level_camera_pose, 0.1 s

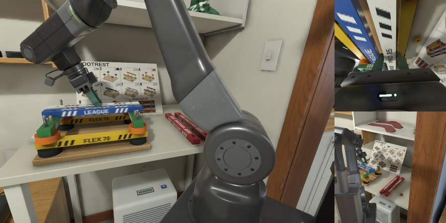R -247 168 578, 45 88 16, -34 0 94, 37. Base. Camera 286, 1 30 95, 100 -4 0
R438542395545588516466500594037 B500500500

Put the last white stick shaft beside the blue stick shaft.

R437535395544589515468500595037
